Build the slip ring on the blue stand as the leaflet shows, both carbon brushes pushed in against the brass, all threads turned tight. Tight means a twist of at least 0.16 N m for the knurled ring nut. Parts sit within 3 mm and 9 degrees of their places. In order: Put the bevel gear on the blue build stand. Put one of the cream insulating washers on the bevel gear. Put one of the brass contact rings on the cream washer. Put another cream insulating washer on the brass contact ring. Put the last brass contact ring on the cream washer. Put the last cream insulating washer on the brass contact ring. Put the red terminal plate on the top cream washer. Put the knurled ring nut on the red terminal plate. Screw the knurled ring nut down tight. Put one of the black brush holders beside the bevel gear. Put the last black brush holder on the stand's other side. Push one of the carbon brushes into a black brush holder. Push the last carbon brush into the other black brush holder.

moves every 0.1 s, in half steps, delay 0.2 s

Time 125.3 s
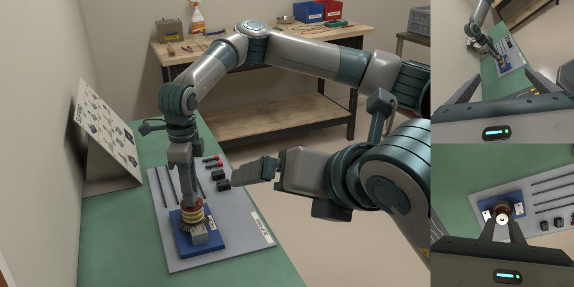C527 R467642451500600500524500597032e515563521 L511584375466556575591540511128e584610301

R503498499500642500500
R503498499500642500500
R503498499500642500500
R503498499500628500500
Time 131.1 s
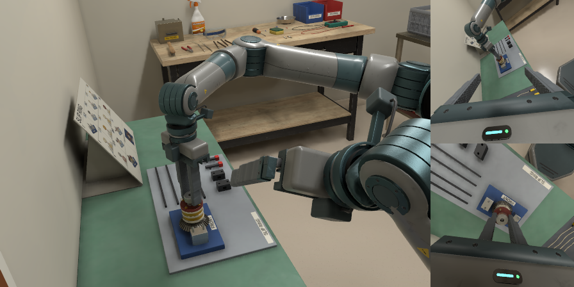C527 R468642451500600500551500414032e513573524 L511584375466556575591540511128e584610301

R502498501500640500500
R502498501500642500500e501488494
R502498501500642500500
R501498503500642500500
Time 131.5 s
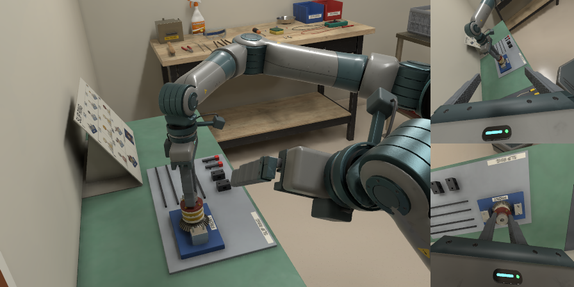C527 R468642451500600500484500401032e513572523 L511584375466556575591540511128e584610301

R501498503499642502500
R501498503499642502500e499492493
R501498503499642502500
R503498503499642502500
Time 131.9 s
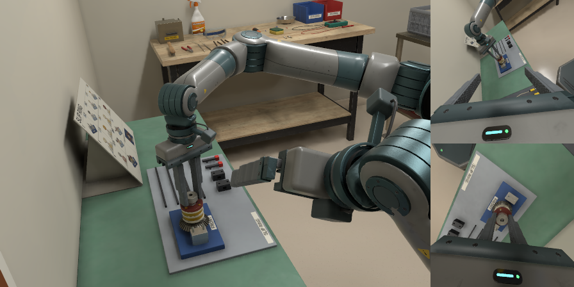C527 R467642451500600500418500443032e513570523 L511584375466556575591540511128e584610301

R503498503499642502500e501488494
R503498503499642502500
R503498503499642502500
R503498503499642502500e501486494
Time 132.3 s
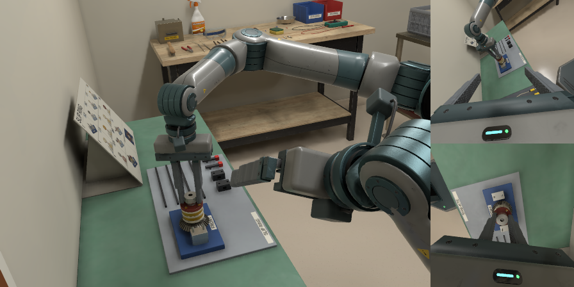C527 R467642451500600500402500520032e514568522 L511584375466556575591540511128e584610301

R505498502500642500500
R505498502500642500500
R505498502500642500500e501486489
R505498502500640500500
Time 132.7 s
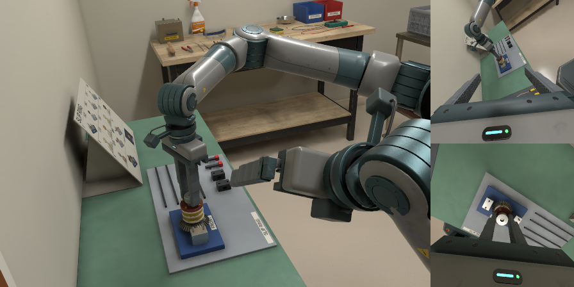C527 R467642451500600500447500585032e514565522 L511584375466556575591540511128e584610301

R505498502500640500500
R506498501500642500500
R506498501500642500500e501480487
R504498500499642502500
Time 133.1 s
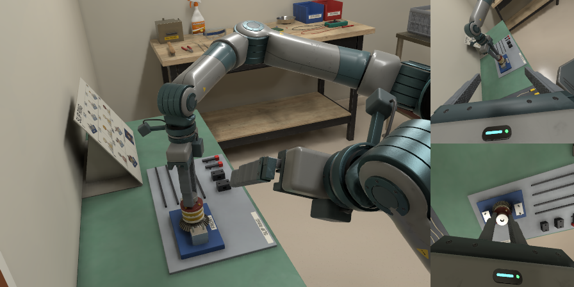C527 R467642451500600500525500597032e515563522 L511584375466556575591540511128e584610301

R504498500499642502500
R504498500499642502500
R504498500499636502500
R504498500499616502500
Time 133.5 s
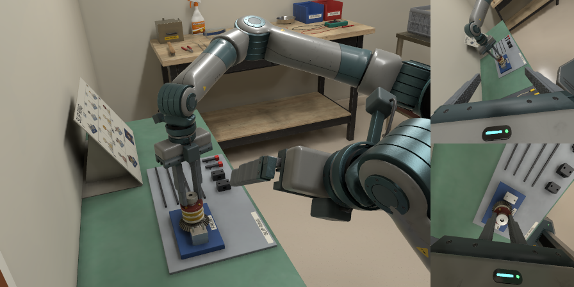C527 R467642451500600500587500549032e515560521 L511584375466556575591540511128e584610301

R503498499499588502510e501484487
R503498499499554502500
hold
hold
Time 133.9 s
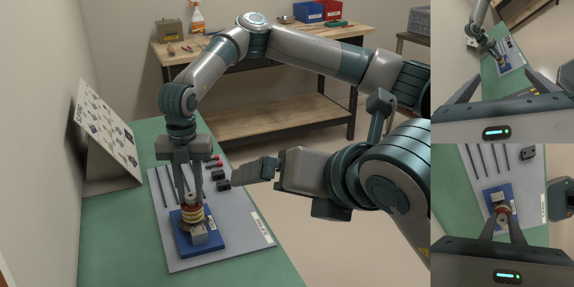C527 R467642451500600500598500482042e516557520 L511584375466556575591540511128e584610301

hold
hold
R503498499500454500500
R503498499500410500500
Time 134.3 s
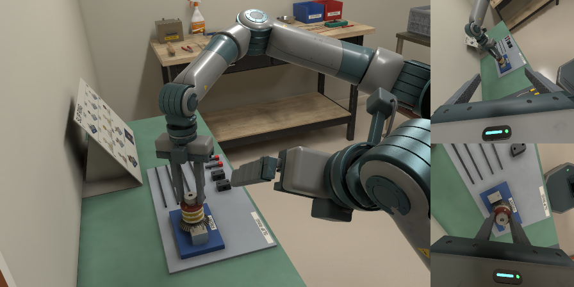C527 R467642451499600500596501471042e516556519 L511584375466556575591540511128e584610301

R502498501500374500500
R502498501500364500500
R502498501502360501500
R504498500502358501500e493518497
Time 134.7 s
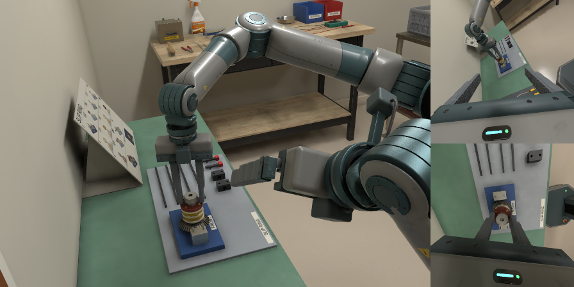C527 R467642451500600500600500509042e516558520 L511584375466556575591540511128e584610301

R503498499502358501500
R503498499500358500500
R503498499500358500500
R502498501500358500500e495518498
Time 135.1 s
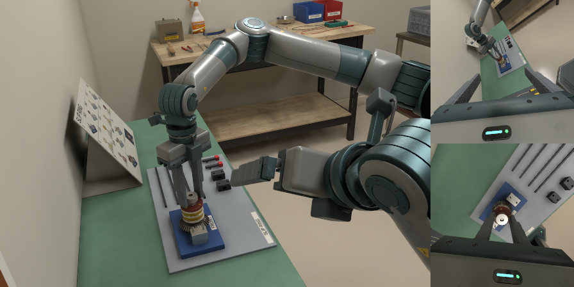C527 R467642451500600500562500578042e515561521 L511584375466556575591540511128e584610301

R502498501502358501500
R503498499500358500500
R503496499500358500500
R502496501500358500500e496512498
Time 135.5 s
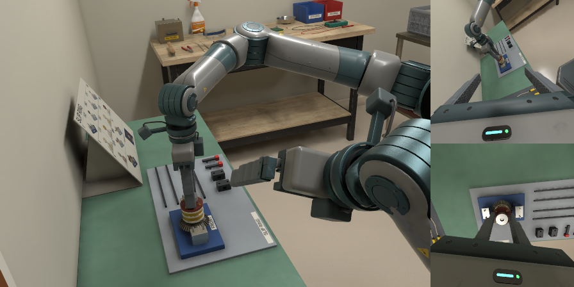C527 R467642451500600500486500599042e514564522 L511584375466557575591540511128e584610301

R504498502500360500500
R503498499500360500500
R503498499500358500500
R503498499502358501500
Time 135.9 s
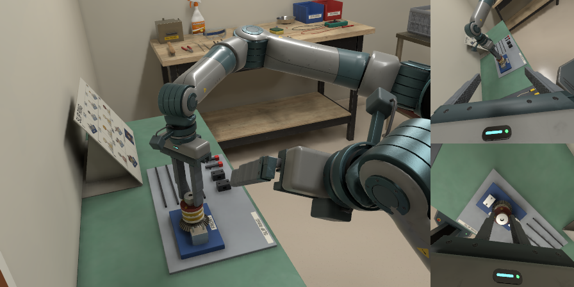C527 R467642451500600500419500558042e514566523 L511584375466556575591540511128e584610301

R502498501502358501500e495514496
R502498501502358501500
R503496499500358500500
R504498500500358500500e494512493
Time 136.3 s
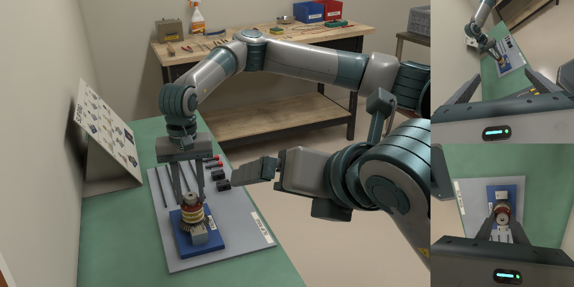C527 R467642451500600500402500482042e514569523 L511584375466556575591540511128e584610301

R504498500500358500500
R503498499502358501500
R503498499502358501500
R503498499502358501500e495508491
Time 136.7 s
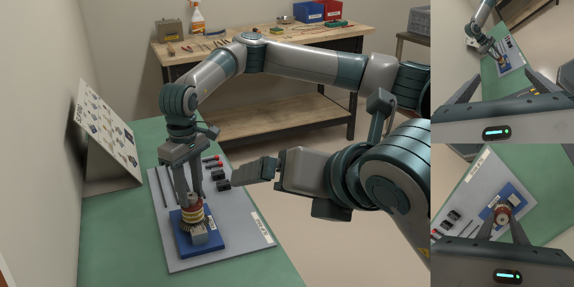C527 R467642451499600500454499411042e513571524 L511584375466556575591540511128e584610301

R502498501501358498500
R502498501501364498500
R502498501500384500500
R503498499502412501500
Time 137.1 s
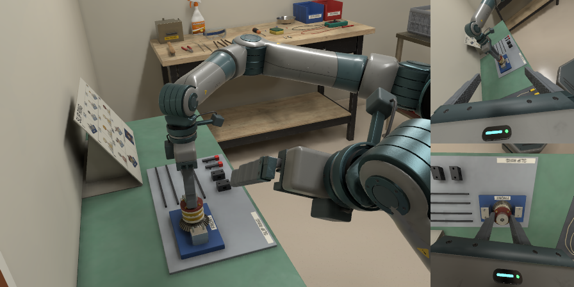C527 R467642451499600500523500403042e513572524 L511584375466556575591540511128e584610301

R503498499501446503500
hold
R503498499500492500500
R502496501500498500494
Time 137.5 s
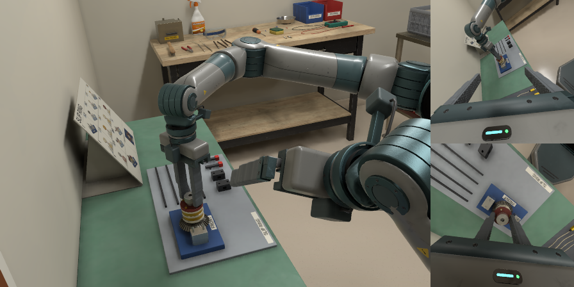C527 R467642451500600500572500430042e513574524 L511584375466556575591540511128e584610301

hold
hold
R503498499
R504498500500502500489
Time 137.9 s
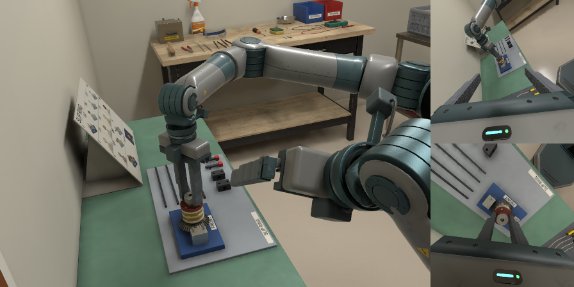C527 R467642451500600500574500433036e513574524 L511584375466556575591540511128e584610301

hold
hold
R502498501500500500500
R502498501500524500500
